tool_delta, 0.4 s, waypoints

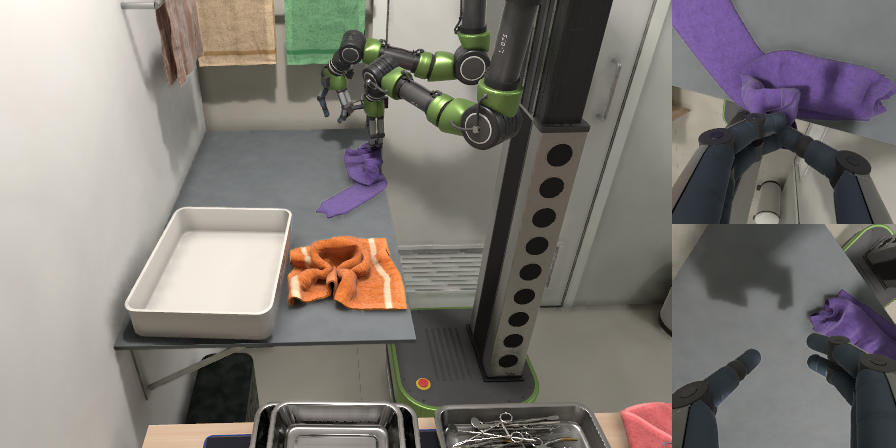R -9 656 1608, 1 100 -1, 78 -1 -62, 44, tips 0 -31 146, 12 30 147, -12 30 147. L 105 667 1426, 3 100 -1, -21 2 98, 0, tips 0 2 139, 12 -6 144, -12 -8 144. Base. Camera 781, 0 56 83, 100 1 0

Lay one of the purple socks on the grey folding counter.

R500499500500500499501t500500500i500500500m500500500 L516558567498502500500t500483490i500517491m500519490 B500500500
